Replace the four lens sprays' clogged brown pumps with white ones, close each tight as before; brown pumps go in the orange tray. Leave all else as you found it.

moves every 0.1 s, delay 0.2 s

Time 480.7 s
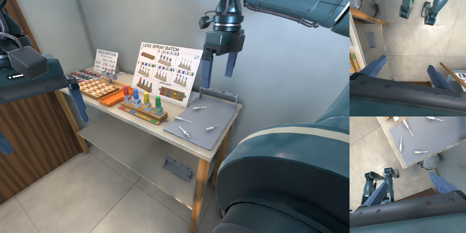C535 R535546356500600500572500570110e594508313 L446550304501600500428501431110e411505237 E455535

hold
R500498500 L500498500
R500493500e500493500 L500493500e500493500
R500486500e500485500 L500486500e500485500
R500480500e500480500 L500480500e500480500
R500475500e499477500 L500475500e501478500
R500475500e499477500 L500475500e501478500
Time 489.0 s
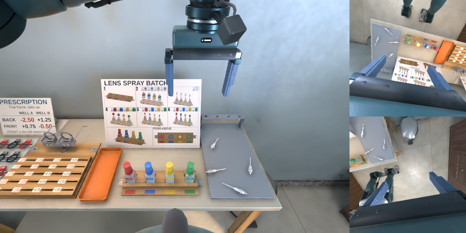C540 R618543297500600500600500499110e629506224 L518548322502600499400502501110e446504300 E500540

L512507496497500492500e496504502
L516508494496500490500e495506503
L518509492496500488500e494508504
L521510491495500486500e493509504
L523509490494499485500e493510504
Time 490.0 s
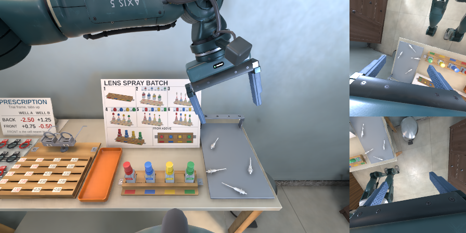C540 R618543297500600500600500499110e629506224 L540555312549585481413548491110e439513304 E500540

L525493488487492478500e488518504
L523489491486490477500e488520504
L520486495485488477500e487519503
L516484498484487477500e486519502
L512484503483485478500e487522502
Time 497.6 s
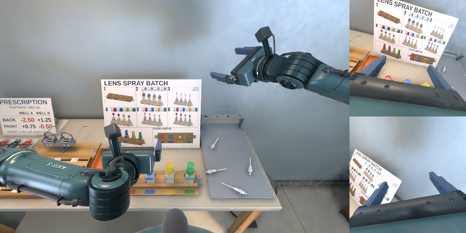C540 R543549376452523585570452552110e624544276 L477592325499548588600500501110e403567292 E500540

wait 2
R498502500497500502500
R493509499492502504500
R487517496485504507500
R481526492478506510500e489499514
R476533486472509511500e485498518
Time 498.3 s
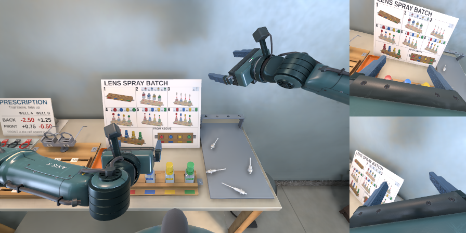C540 R539555375453533582576468556110e622544278 L477592325499548588600500501110e403567292 E500540

R471539478466511510500e482496521
R469544468462513508500e478497523
R470544457460515505500e476497523
R474541448460515500500e474495523
R480536442462515495500e474496521
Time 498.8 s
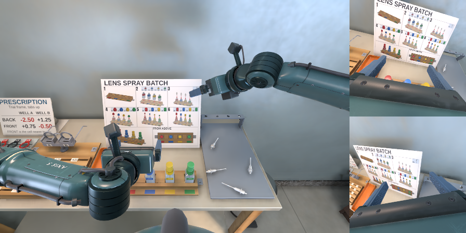C540 R524578358463575555591515540110e612543289 L477592325499548588600500501110e403567292 E500540

R486529439465515491500e474496520
R492520442470513488500
R498512447475510486500
R502507456480508487500
R503503468486506489500
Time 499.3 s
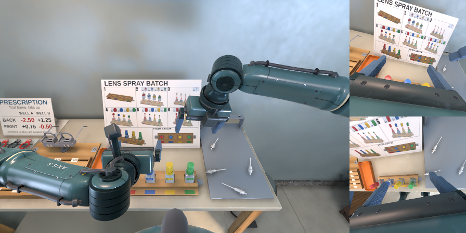C540 R519590329488598514599511508110e598541299 L477592325499548588600500501110e403567292 E500540

R503501481492504492500
R501500492
R500500498499500499500
hold
hold
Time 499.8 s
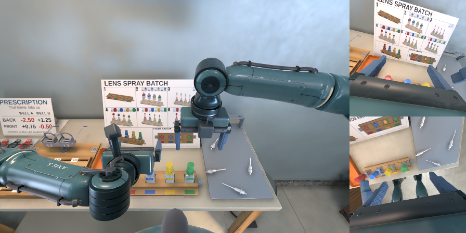C540 R520590319500600500600500501110e594540301 L477592325499548588600500501110e403567292 E500540

R500501501500500500460 L501501500500500500460
R499506501500500500460 L504503498501500500460
R496514500500500500460 L508507495503500500460
R493526500500499500460 L515514489506500500460
R491534501499499501460 L523521484509500500460
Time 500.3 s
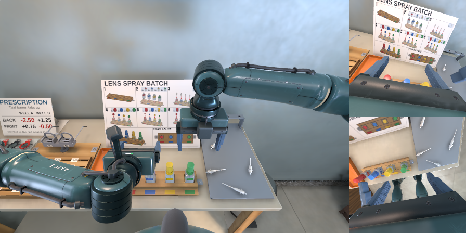C540 R519593320500600500600500501089e593541302 L479594324499546589600500501089e406569292 E500540

R493529501500500501460 L530527481512500501468
R495518501500500500465 L534530480513500501500e543546491
R497509500 L537532482514500500500e539553478
L538534485514500500500e535550470
L537531491513500500500e530541466
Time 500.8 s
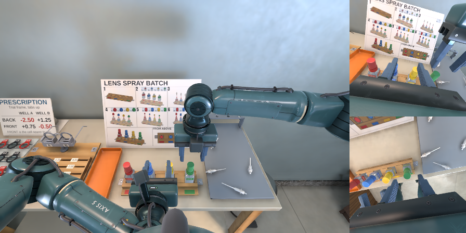C540 R516606320500600499600500502044e590548303 L496608314498525597600500502048e426590289 E500540

L533529496511500500500e525534465
L531528499507501500500e522528467
L528527501504501500500e521522471
L521521502e516514479
L513513502e510508487
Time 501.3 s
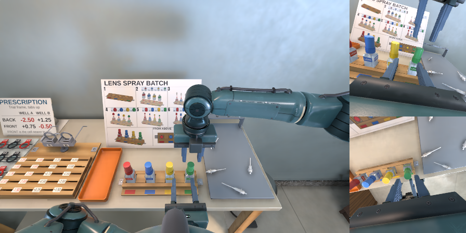C540 R515606320500600499600500502036e590548303 L515626311498507600600500502048e441608271 E500540

L506506502
hold
hold
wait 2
L500501506
L500502513
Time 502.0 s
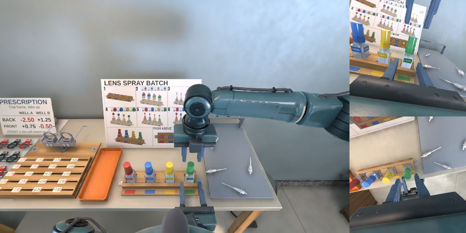C540 R516606320500600499600500502036e590548303 L517628311498508600600500502048e444610268 E500540

L499503520
L499502523
L499502520
L500501515
L500500508
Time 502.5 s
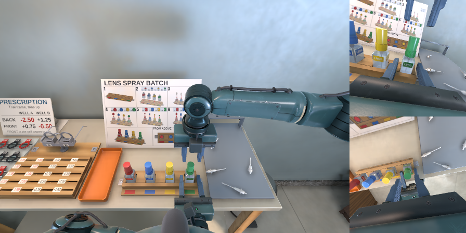C540 R516606320500600499600500502036e590548303 L517629320498508600600500502048e444608271 E500540

hold
L500500500
L500500500500500500475
hold
hold
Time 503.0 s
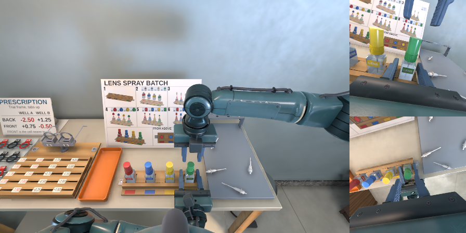C540 R516606320500600499600500502036e590548303 L517629323498508600600500502046e444608272 E500540

hold
hold
hold
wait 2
R500505500
R500512500
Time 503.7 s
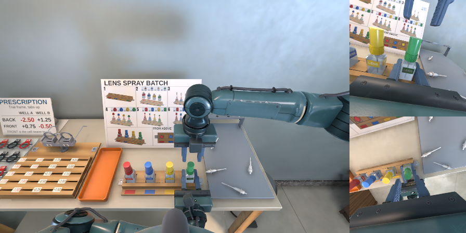C540 R516606320500600499600500502036e590548303 L517629323498508600600500502031e444608272 E500540

R500520501
R500524501
R500521500
R500514500
R500508500
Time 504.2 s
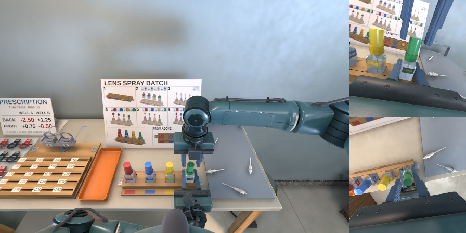C540 R516616320500600499600500502036e589553302 L517629323498508600600500502031e444608272 E500540

hold
hold
R500499500500500500477
hold
hold
hold
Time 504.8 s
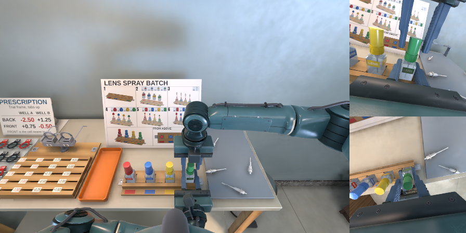C540 R515617320500600499600500502029e589554302 L517629323498508600600500502031e444608272 E500540

hold
hold
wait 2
R501494500
R501487500e502489501
R500475500
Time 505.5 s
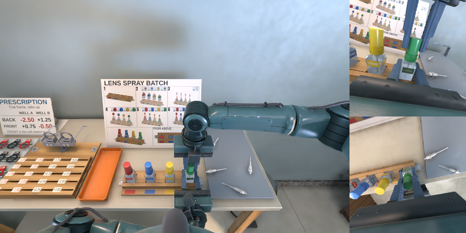C540 R516616320500600499600500502022e589553302 L517629323498508600600500502031e444608272 E500540

R500466500
R507466503
R516471507
R529483513
R542494519500500500500
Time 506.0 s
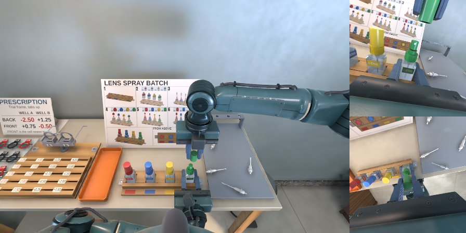C540 R519600322500600500600500502022e593545302 L517629323498508600600500502031e444608272 E500540

R550499524
R553503525501500500500e532498479
R551511523e527501480
R546521521e521505483
R533535515500500500500
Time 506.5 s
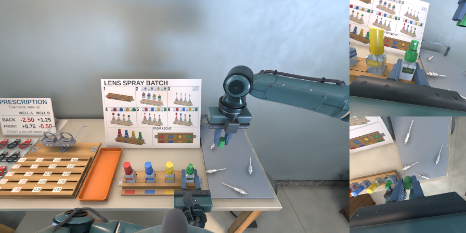C540 R548602335500600500600500502022e609545292 L517629323498508600600500502031e444608272 E500540

R521547510 L500500500
R510553505
R503554501
R499545500
R499532500
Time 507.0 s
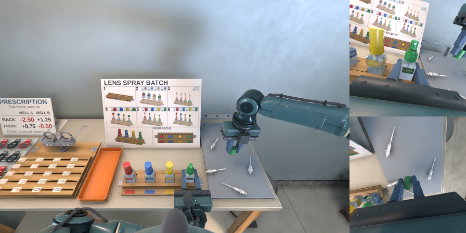C540 R556626339500600499600500502022e611555289 L517629323498508600600500502031e444608272 E500540

R500521500
R500513500
R500505500
R500501500
Re500496501
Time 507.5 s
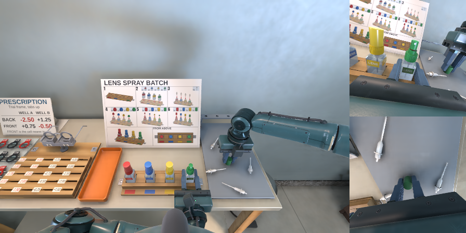C540 R556637339500600500600500502022e609560289 L517629323498508600600500502031e444608272 E500540

hold
hold
R500501500
hold
R500501500
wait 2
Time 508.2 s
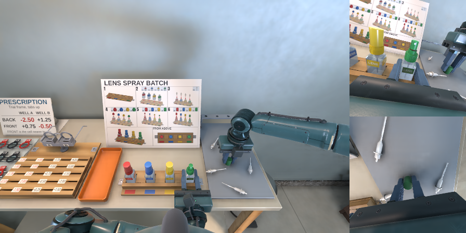C540 R556637339500600500600500502022e609559289 L517629323498508600600500502031e444608272 E500540

R500501500500500500511
hold
R500501500
hold
R500496500
R500490500
R500478500
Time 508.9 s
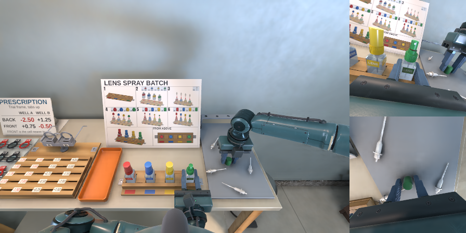C540 R556637339500600500600500502033e609559289 L517629323498508600600500502031e444608272 E500540

R499464500
R497452499
R493445497
R484449493500500500494e498479505
R472460487e491481510
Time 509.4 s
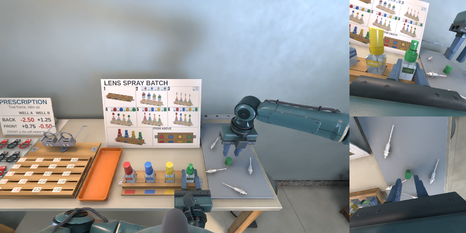C540 R555616339500600500600500502033e612551288 L517629323498508600600500502031e444608272 E500540

R459475481
R450488477
R446496476
R446499475499500499500
R453504478
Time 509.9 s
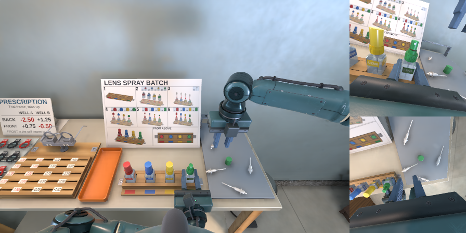C540 R535603329500600501600500502027e602546297 L517629323498508600600500502031e444608272 E500540

R465511484e475504512
R479520490
R491529496
R498528499
R500519500
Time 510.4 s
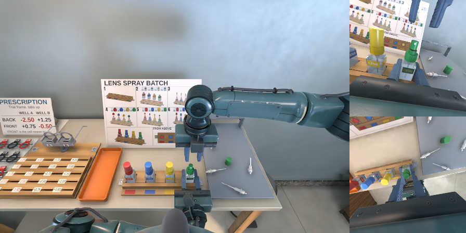C540 R515611320501600500600499502027e589551303 L517629323498508600600500502031e444608272 E500540

R500511500500500500480
hold
hold
hold
hold
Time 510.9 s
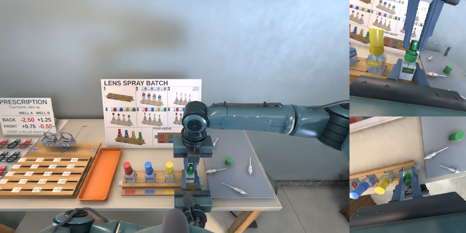C540 R515617320501600500600499502013e589554303 L517629323498508600600500502031e444608272 E500540

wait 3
R500493500
R500486500
R501475500
R505470500500500500500
R516474502
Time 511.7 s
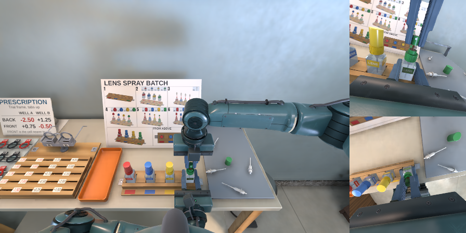C540 R515613320500600500600500502013e589551303 L517629323498508600600500502031e444608272 E500540

R529484503e526488489
R544493504e537492481
R554500505500500500500e543496474
R554509506
R548519505
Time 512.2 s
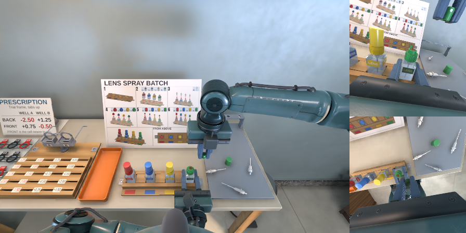C540 R531603322500600500600500501013e605545294 L517629323498508600600500502031e444608272 E500540

R535534503
R522546503
R511552502
R503553500e496518500
R500543500e495515501
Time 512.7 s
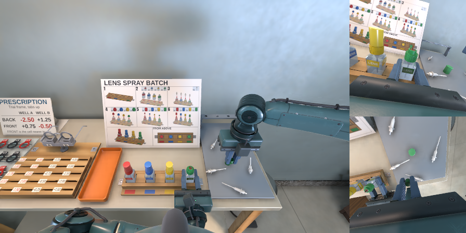C540 R551623324500600500600500502013e615554285 L517629323498508600600500502031e444608272 E500540

R500531500e496513500
R500520500
R500512500
R500506500
hold
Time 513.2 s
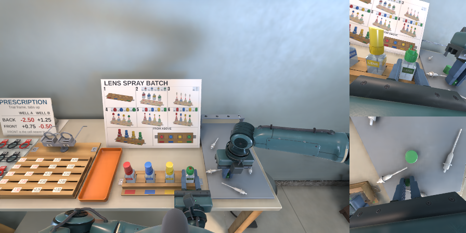C540 R551639324500600500600500502013e613560286 L517629323498508600600500502031e444608272 E500540

hold
R500500500
hold
hold
hold
R500501500500500500511
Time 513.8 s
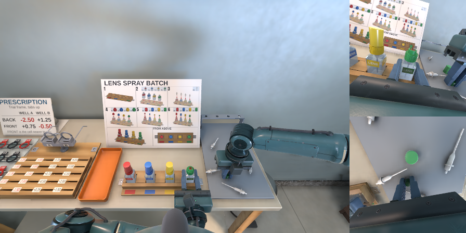C540 R551639324500600500600500502013e613560286 L517629323498508600600500502031e444608272 E500540

hold
hold
hold
R501498500
R500493500
R499482500500501501500
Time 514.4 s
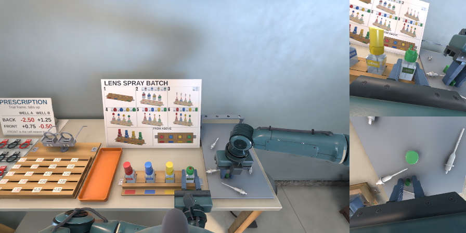C540 R551639324500600500600500502024e613560286 L517629323498508600600500502031e444608272 E500540

R500466500500504500500
R498453500500510500500
R494444500500522500500
R488444499499531500514e497478507
R475455497499534499500
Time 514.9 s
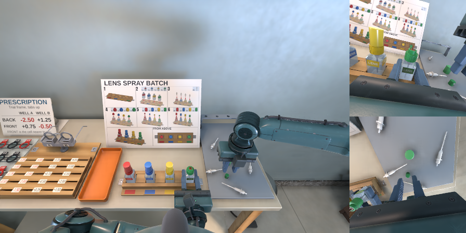C540 R551622324500600501599500489024e615553285 L517629323498508600600500502031e444608272 E500540

R460468496499535499500
R447482494500534499500
R443494494500532500500
R449502495500529500500
R461511496500526500500e468506516
